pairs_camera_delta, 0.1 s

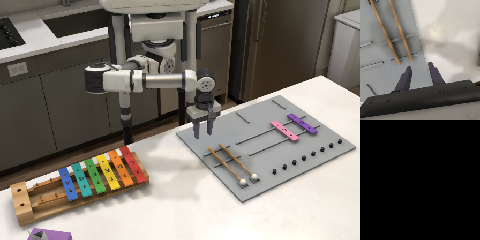R 84 48 1511, 0 81 58, -88 27 -38, 42. Base. Camera 1041, 0 -81 -59

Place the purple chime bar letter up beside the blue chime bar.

position x=+54 y=-13 z=+18 rotation rx=+0.0 ry=-0.1 rz=-0.2
